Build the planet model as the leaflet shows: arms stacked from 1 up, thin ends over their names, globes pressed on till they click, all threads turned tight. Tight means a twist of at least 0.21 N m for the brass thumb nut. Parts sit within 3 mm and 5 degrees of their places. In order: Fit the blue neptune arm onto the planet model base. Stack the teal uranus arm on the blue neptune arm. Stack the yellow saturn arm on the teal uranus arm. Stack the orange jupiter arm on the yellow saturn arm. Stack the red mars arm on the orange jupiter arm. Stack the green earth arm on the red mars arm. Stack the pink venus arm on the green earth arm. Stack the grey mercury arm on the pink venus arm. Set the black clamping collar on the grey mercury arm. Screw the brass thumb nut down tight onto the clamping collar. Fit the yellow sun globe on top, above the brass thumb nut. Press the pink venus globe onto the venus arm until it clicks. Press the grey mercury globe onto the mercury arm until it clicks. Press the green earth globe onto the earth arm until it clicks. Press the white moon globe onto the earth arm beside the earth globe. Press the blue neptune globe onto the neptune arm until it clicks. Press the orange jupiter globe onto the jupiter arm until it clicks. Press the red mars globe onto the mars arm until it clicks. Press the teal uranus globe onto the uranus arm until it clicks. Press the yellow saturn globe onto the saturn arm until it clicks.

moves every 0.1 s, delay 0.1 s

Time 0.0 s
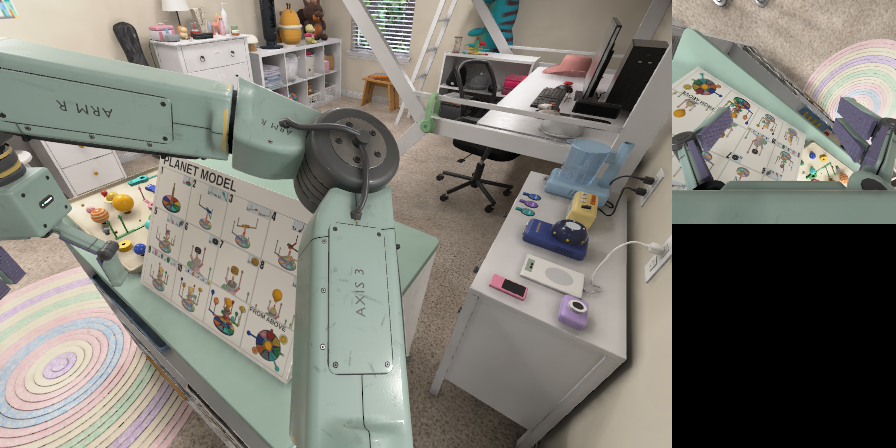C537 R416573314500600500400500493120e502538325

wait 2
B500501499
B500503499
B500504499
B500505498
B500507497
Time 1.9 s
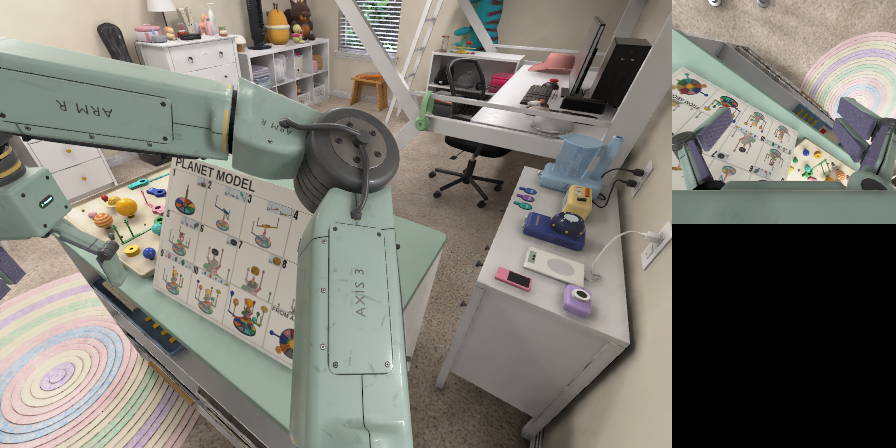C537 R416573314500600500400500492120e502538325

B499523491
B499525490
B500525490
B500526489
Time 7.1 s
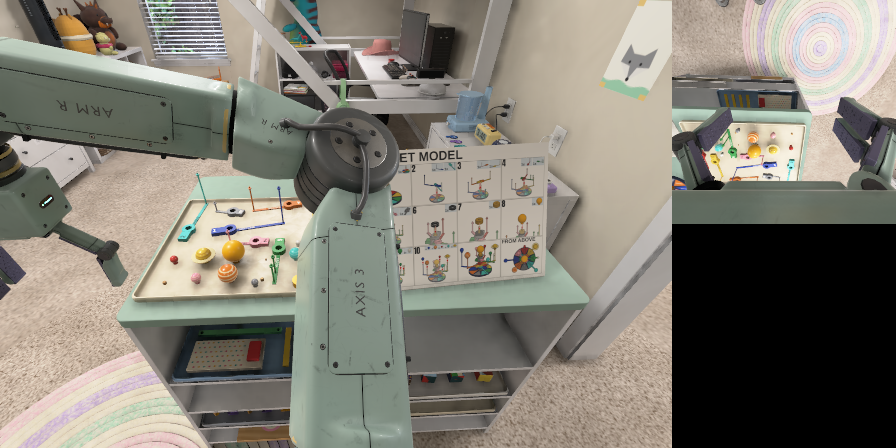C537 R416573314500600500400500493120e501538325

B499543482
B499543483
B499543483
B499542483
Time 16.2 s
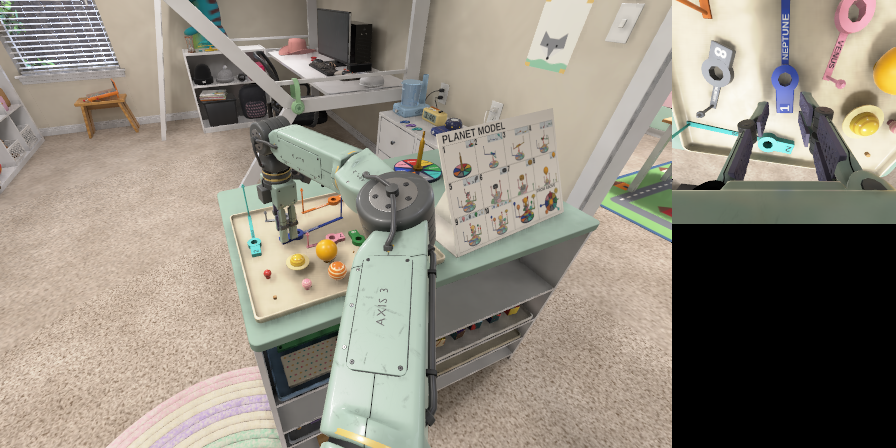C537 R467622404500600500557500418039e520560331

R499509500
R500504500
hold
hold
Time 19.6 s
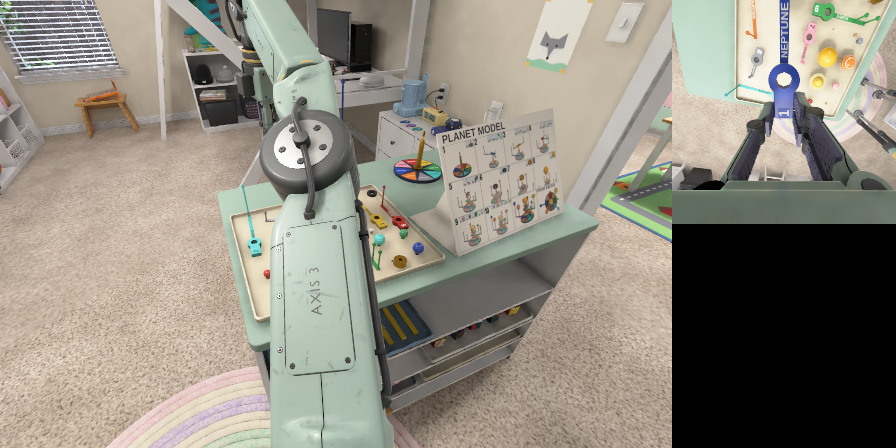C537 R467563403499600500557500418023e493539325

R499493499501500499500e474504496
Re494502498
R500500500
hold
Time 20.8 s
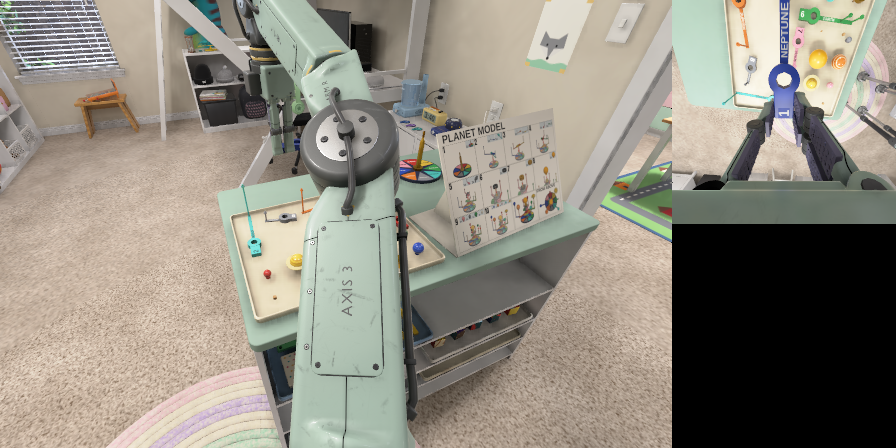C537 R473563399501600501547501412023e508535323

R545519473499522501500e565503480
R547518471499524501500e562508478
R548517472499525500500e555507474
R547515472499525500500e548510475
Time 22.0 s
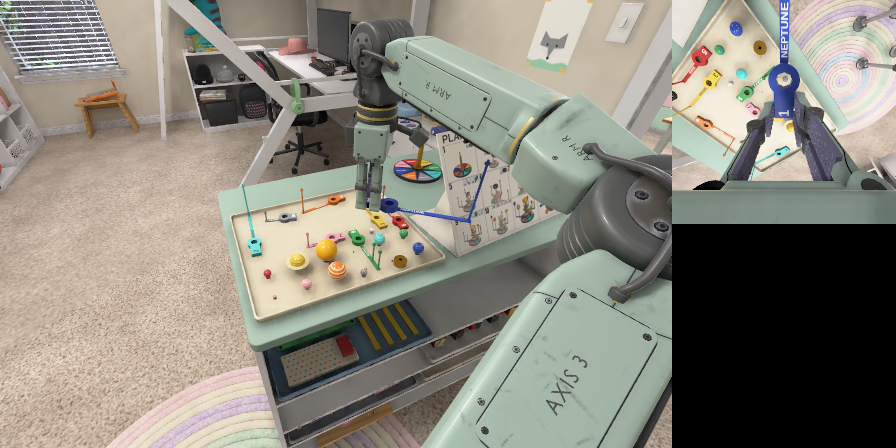C537 R516578373500600501470501405023e560538296

hold
hold
hold
B500501499
B501503498
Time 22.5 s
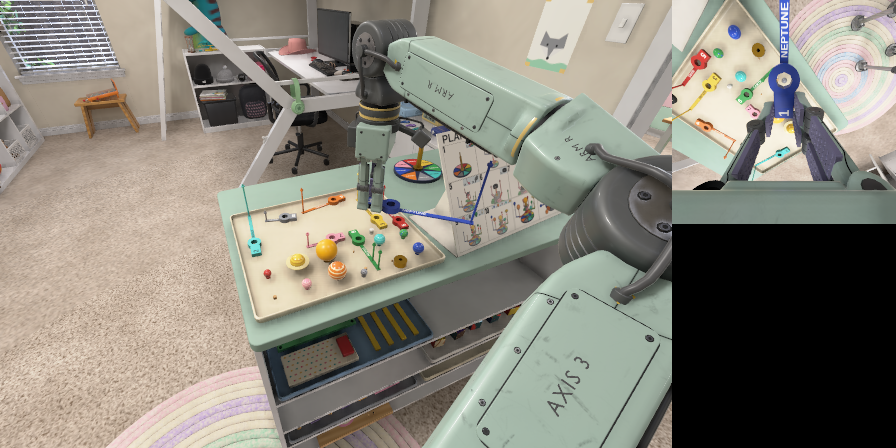C537 R517578373500600500469500405023e560538296

B502505497
B502507496
B502509495
R500500500 B503511493
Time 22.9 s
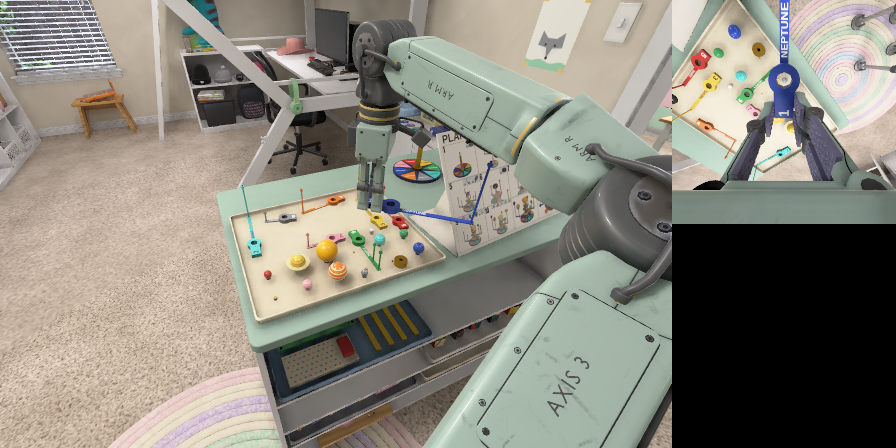C537 R517578373500600500470500405023e560538296

B504512492
B504514491
B505517490
B505519488
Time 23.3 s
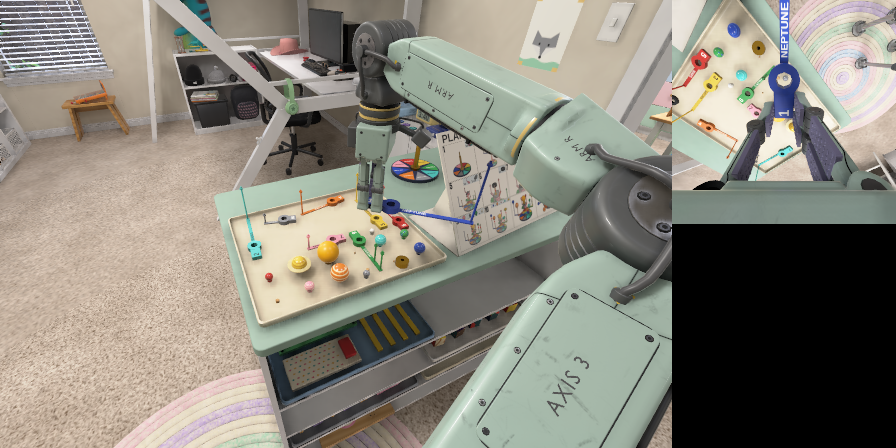C537 R517578373500600500470500405023e560538296

B506521487
B507522486
B508524485
B508526484
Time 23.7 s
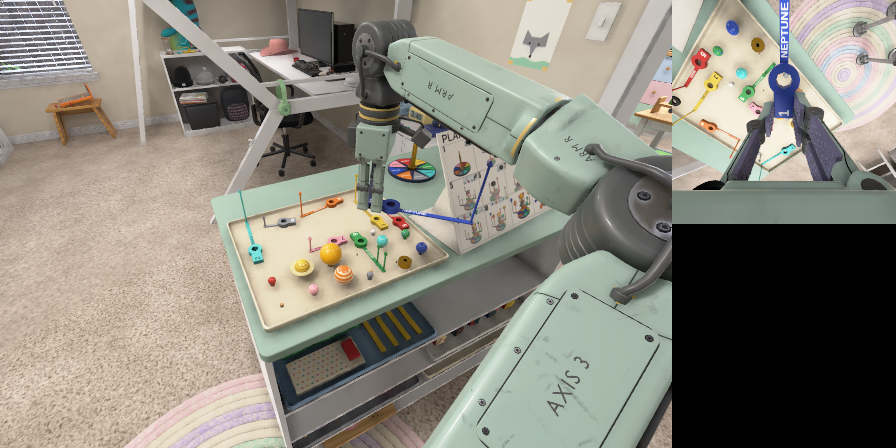C537 R517578373500600500470500405023e560538296

B508527483
B508528482
B509530481
B509532480
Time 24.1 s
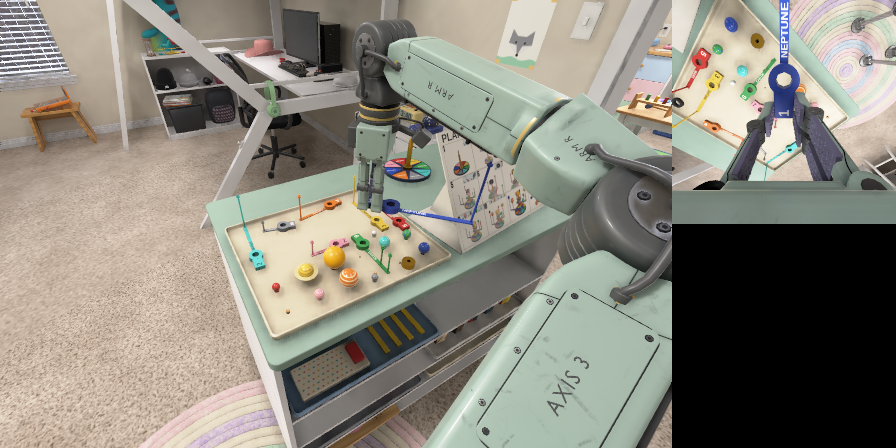C537 R517578373500600500470500405023e560538296

B510533479
B510534479
B511536477
B512537477
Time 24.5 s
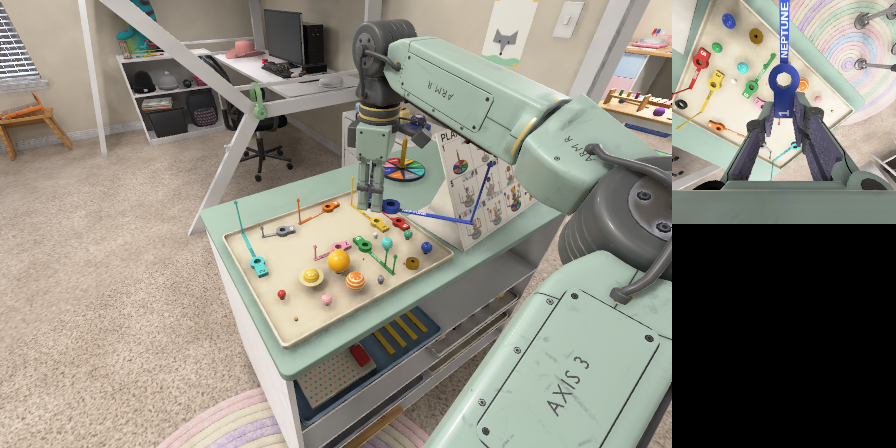C537 R517578373500600500469500405023e560538296

B512538476
B512539475
B512540475
B513542474
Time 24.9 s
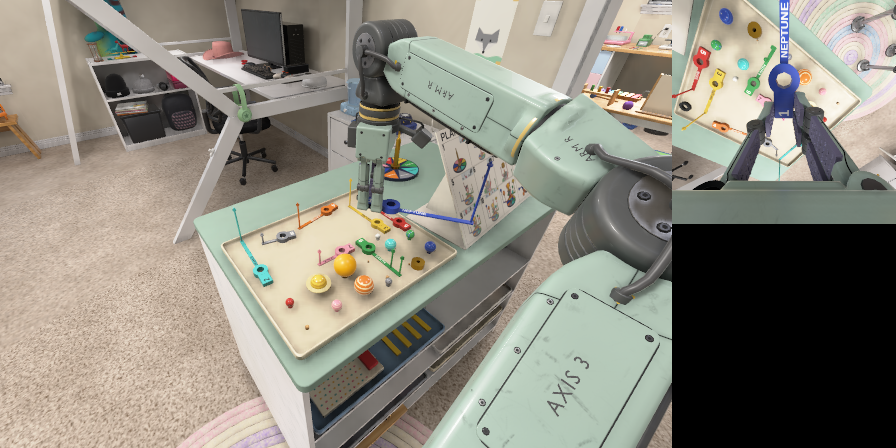C537 R517578373500600500470500405023e559538296

B513543473
B514544472
B514544472
B513544473
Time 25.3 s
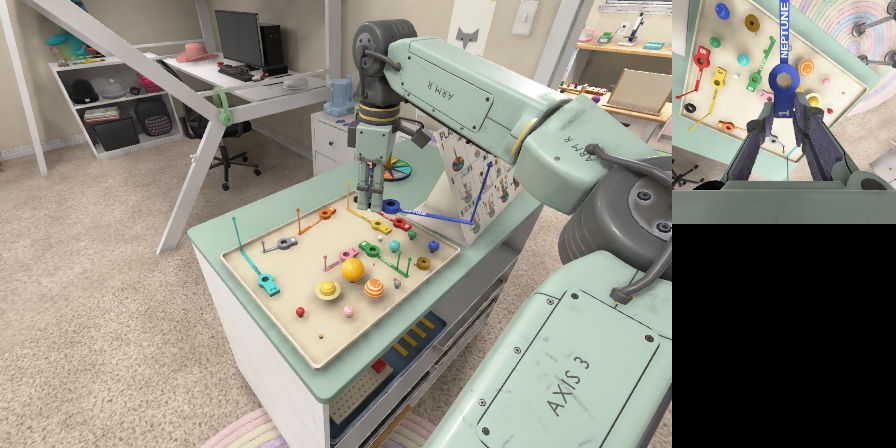C537 R517578373500600500470500405023e559538296

B513544473
B514545472
B515546470
B514546471
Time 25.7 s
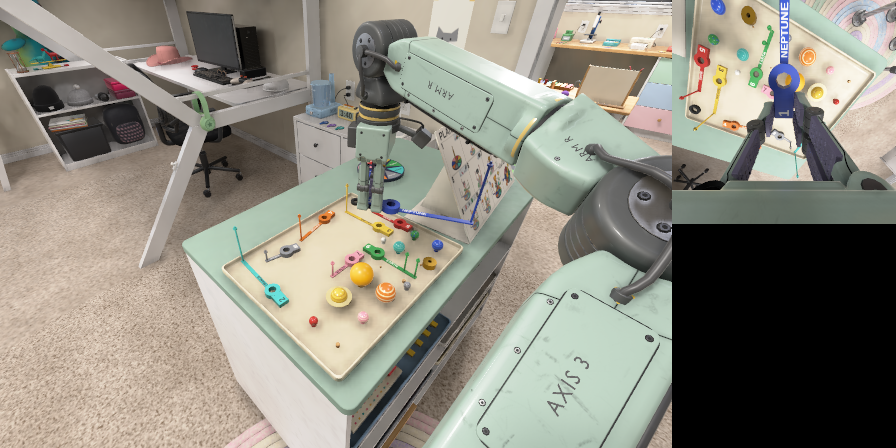C537 R517578373500600500469500405023e560538296

B514546471
B514546471
B515546471
B515547471
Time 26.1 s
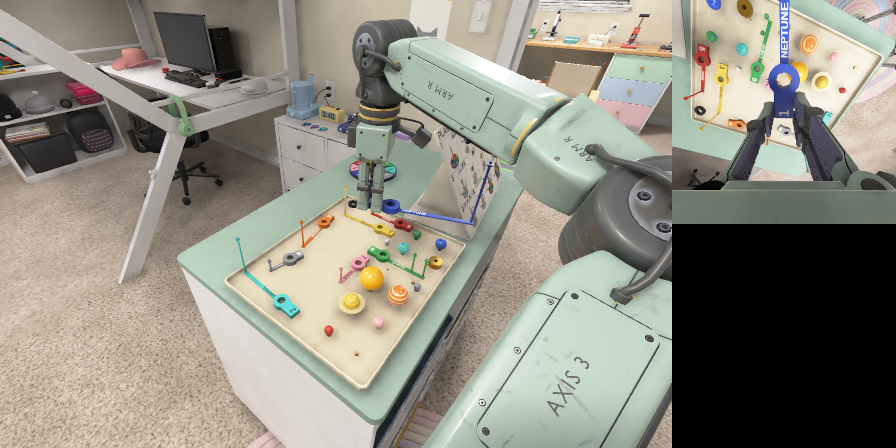C537 R517578373500600500470500405023e559538296

B515547471
B514547471
B514545471
B514546471
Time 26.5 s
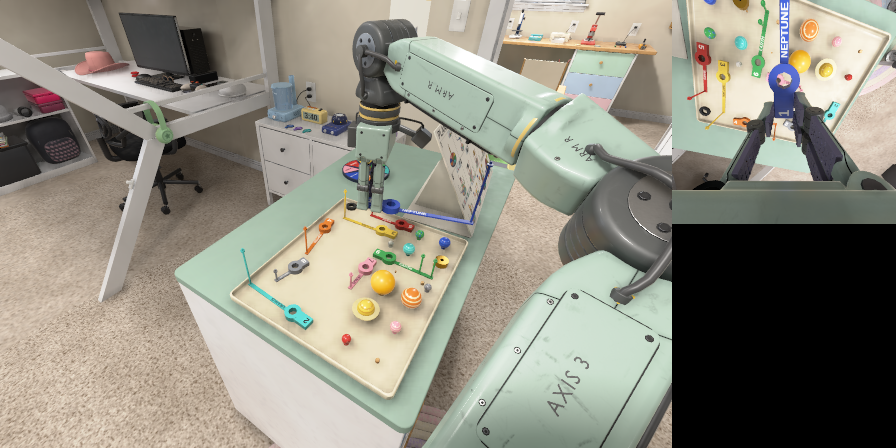C537 R517578373500600500470500405023e561538296

B514546471
B514544472
B514543473
B513543473
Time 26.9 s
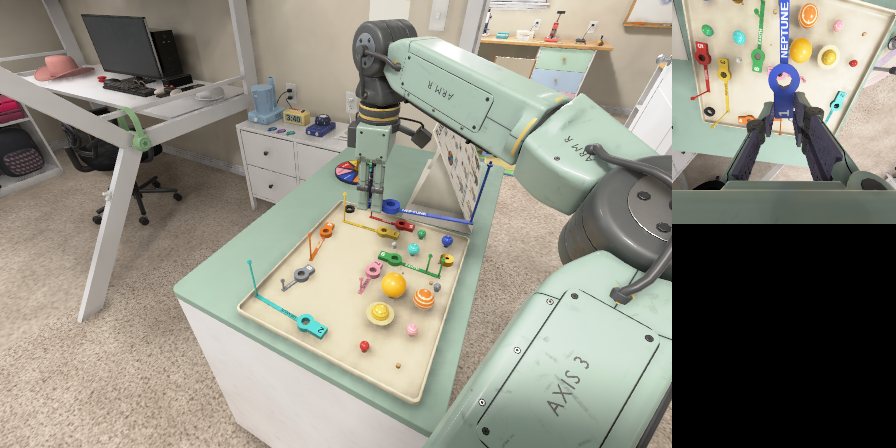C537 R517578373500600500470500405023e561538296

B513542474
B513541474
B513541474
B512540475
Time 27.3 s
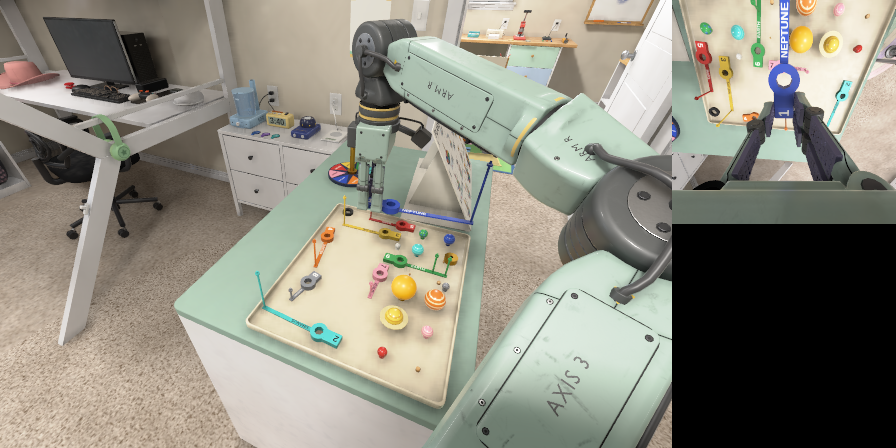C537 R517578373500600500470500405023e559538296

B511538476
B511537476
B511536477
B510534479
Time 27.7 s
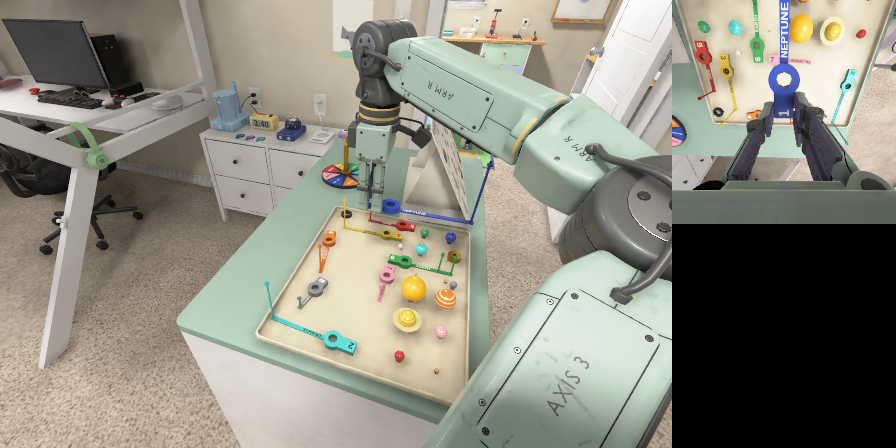C537 R517578373500600500469500405023e560538296

B510534479
B510532480
B509530482
B508528482
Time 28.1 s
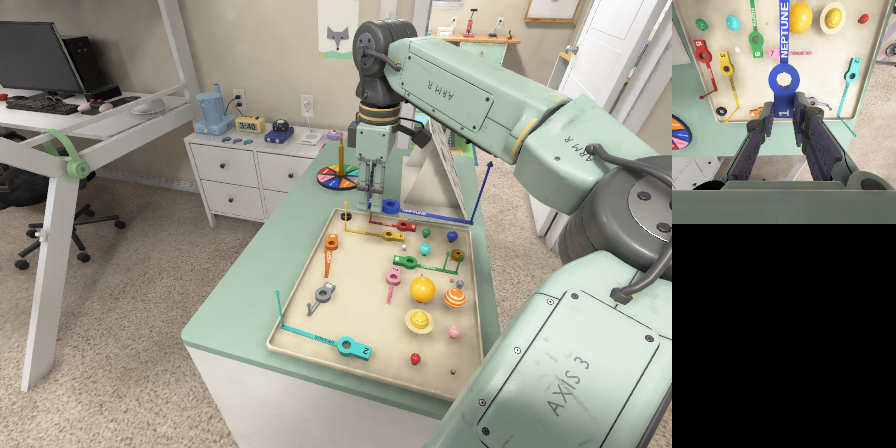C537 R517578373500600500470500405023e561538296

B508527483
B508525484
B507524485
B507522486
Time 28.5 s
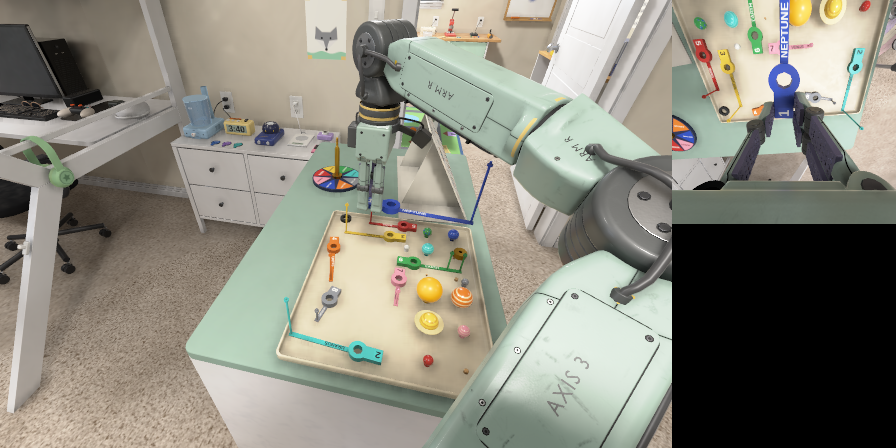C537 R517578373500600500469500405023e560538296

B506520488
B505518489
B505516490
B504514491
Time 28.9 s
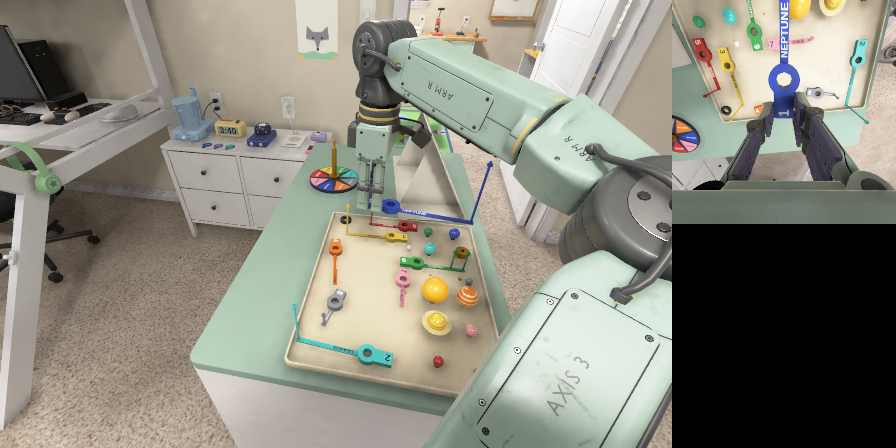C537 R517578373500600500470500405023e560538296

B503513492
B503511493
B503509494
B502507496
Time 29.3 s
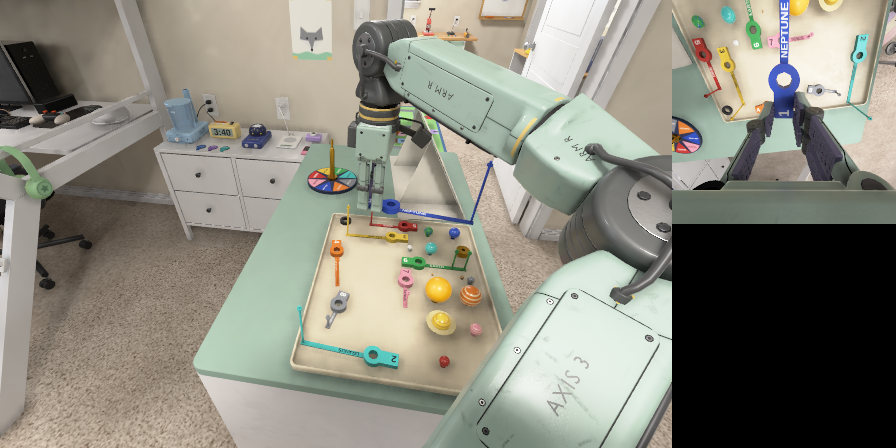C537 R517578373500600500470500405023e560538296

B501504497
B501502498
hold
hold
